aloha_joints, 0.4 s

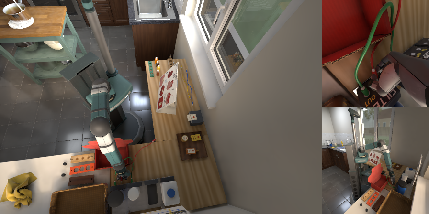R joints 36 63 97 -5 -101, 493 -353 796, 1 -73 -68, 53 58 -61, 2, tips 19 34 106, 18 58 108, 6 45 63. Torso joints 736. Base. Camera 661 -209 2037, -23 38 -89, 78 62 6
[0.620, 1.107, 1.701, -0.080, -1.769, 0.03, 0.019, 0.034, 0.106, 0.018, 0.058, 0.108, 0.006, 0.045, 0.063, 0.736, 0.000, 0.000, 0.000]

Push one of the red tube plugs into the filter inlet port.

[0.619, 1.110, 1.678, -0.064, -1.832, 0.00, 0.019, 0.044, 0.101, 0.020, 0.047, 0.102, 0.006, 0.045, 0.063, 0.736, 0.000, 0.000, 0.000]
